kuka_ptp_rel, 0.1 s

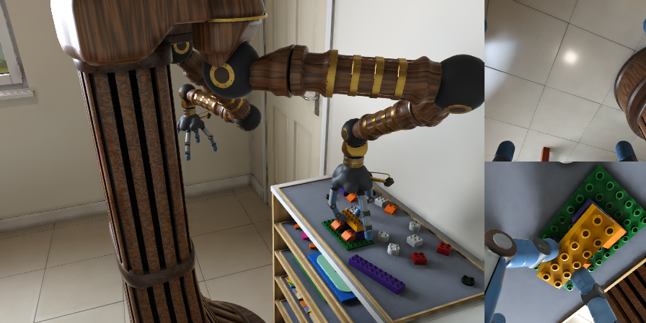R joints 43 90 -127 124 67 -60 -82, 492 -178 65, 0 -1 -100, -98 19 0, 25, tips 0 -22 177, 121 0 175, -1 22 177, -128 0 172. L joints 10 43 92 104 -44 -99 38, 250 730 15, 0 0 -100, 86 -50 0, 195, tips 0 110 179, 110 0 179, 0 -110 179, -110 0 179. Torso joints 416. Base. Camera -238 -1031 767, 36 83 -42, 91 -41 -4

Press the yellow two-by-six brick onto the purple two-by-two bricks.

R: PTP_REL {A1 -0.16, A2 -0.09, A3 -0.07, A4 -0.08, A5 0.04, A6 -0.26, A7 0.31}
R: GRIP(10.4)
L: PTP_REL {A1 -0.03, A2 -0.01, A3 0.02, A4 0.06, A5 0.02, A6 -0.02, A7 -0.02}
